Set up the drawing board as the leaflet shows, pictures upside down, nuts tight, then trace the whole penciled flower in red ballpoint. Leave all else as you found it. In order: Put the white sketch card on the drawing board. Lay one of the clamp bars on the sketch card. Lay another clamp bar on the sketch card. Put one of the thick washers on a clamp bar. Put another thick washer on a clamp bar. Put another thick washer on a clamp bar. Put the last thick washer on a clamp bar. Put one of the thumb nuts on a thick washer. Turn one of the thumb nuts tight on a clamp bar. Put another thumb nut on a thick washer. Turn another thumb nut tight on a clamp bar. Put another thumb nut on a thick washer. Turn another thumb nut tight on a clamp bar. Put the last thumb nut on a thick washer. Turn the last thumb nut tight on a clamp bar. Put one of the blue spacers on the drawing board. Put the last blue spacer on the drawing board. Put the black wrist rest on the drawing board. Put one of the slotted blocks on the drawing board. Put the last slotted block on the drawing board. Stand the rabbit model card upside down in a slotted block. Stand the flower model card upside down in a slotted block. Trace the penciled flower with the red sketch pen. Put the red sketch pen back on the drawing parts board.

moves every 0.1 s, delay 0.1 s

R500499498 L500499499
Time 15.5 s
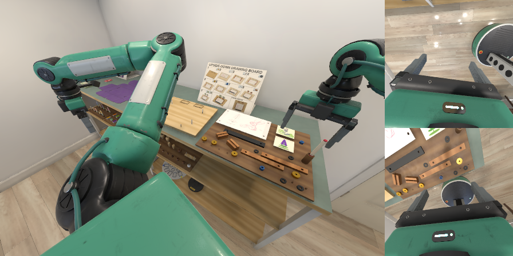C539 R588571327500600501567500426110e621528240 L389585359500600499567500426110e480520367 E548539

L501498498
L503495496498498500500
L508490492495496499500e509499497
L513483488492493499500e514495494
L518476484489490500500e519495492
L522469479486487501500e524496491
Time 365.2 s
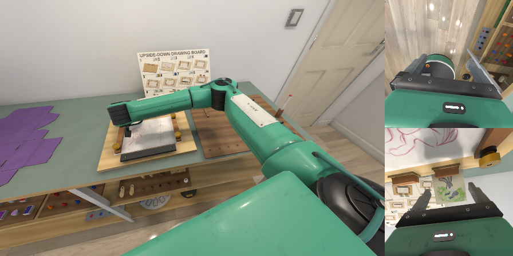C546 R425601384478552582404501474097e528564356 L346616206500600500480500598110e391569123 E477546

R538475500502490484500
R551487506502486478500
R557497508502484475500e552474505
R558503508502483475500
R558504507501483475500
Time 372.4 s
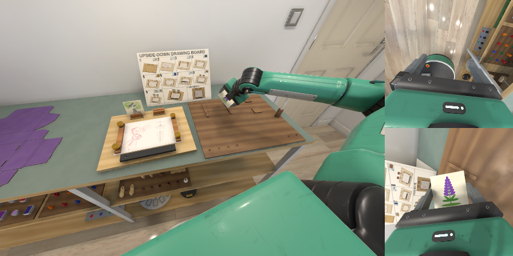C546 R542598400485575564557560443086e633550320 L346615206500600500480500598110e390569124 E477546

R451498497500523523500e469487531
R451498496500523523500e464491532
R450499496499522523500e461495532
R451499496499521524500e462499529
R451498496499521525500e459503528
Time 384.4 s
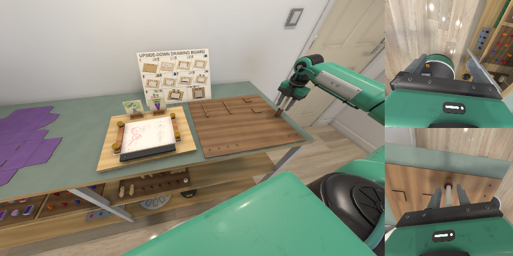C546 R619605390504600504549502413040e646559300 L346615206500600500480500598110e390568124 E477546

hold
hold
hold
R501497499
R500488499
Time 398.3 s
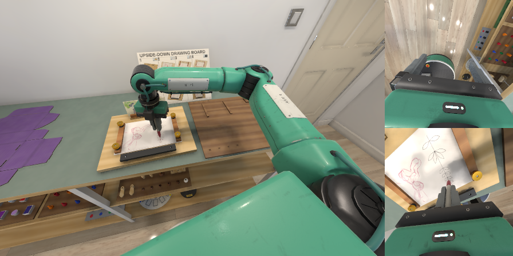C546 R462601348500600500600500490011e553555360 L346615206500600500480500598110e390568124 E477546

R501502504
R503501502
R504501501
R506501501
R508501501
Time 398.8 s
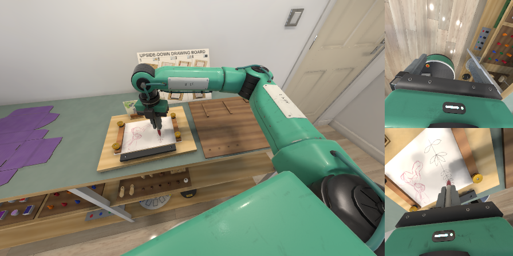C546 R462601349499600500600501490011e554555360 L346615206500600500480500598110e390568124 E477546

R508502500
R506502499
R505501498
R505501498
R505501496
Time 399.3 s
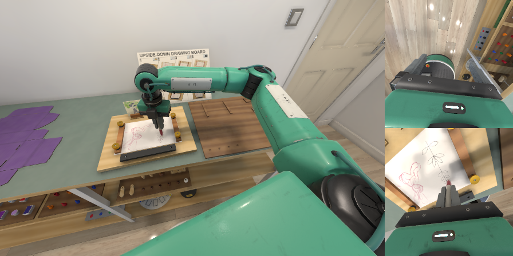C546 R464601349499600501600501490011e556555360 L346615206500600500480500598110e391568124 E477546

R505501495
R503501496
R501501498
R498501498
R495501498
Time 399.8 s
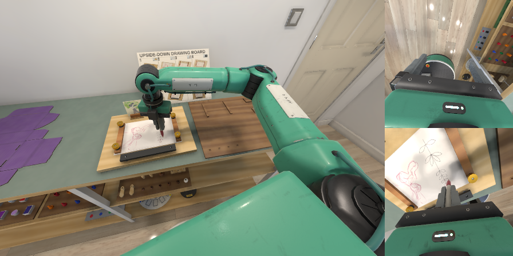C546 R465601348500600501600500490011e556555360 L346615206500600500480500598110e390568124 E477546

R495501499
R497502501
R497501503
R496501504
R496502504
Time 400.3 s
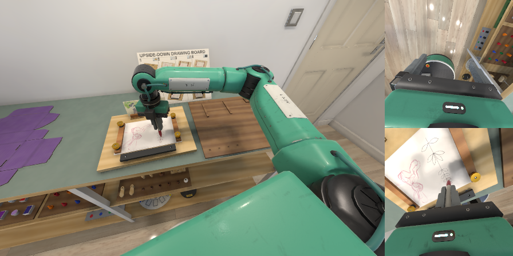C546 R462601348500600500600500490011e554555360 L346615206500600500480500598110e390568124 E477546

R497502502
R496501500
R494501498
R495502497
hold
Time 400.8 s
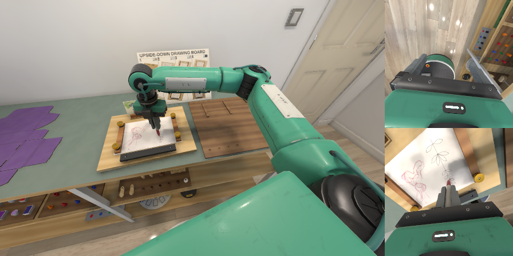C546 R460601349500600501600500490011e551555359 L346615206500600500480500598110e390568124 E477546

hold
R500501499
hold
hold
R500501498
R500502497
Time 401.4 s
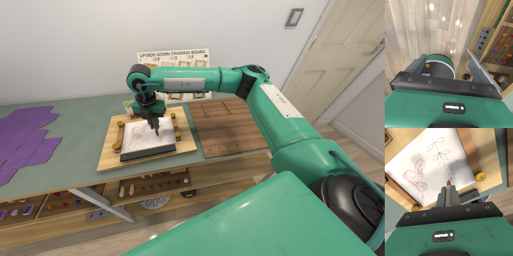C546 R459601349500600501600500490011e550555359 L346615206500600500480500598110e390568124 E477546

R499502496
R500502495
R500502495
R502502496
R504502497
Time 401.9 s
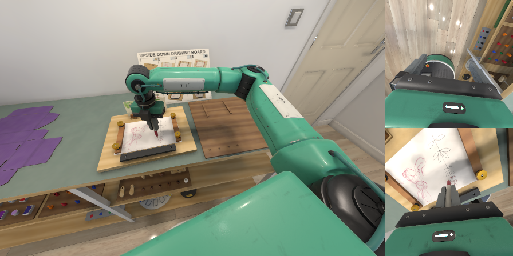C546 R458601347500600501600500490011e550555359 L346615206500600500480500598110e391568124 E477546

R506502498
R506502500
R506502501
R505502502
R505502503
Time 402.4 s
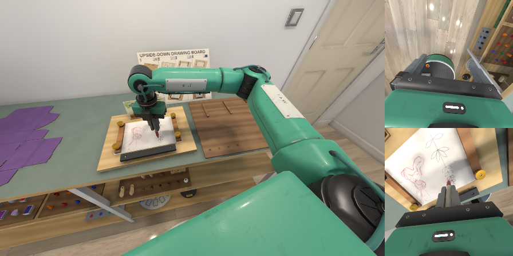C546 R460601347499600501600501490011e552556360 L346615206500600500480500598110e391568124 E477546

R504502504
R504502505
R504502505
R504502505
R503502506
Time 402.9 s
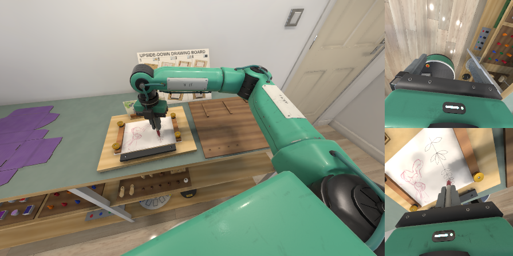C546 R461601349499600500600501490011e553556360 L346615206500600500480500598110e390568124 E477546

R501502507
R500502508
R500502508
R500502507
R500502504
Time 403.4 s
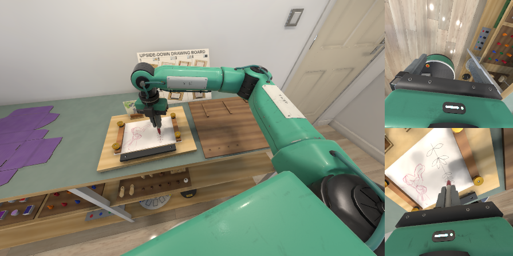C546 R461601352500600500600500490011e553556360 L346615206500600500480500598110e390568124 E477546

R500502502
R501502502
R502502502
R504502501
R504502501
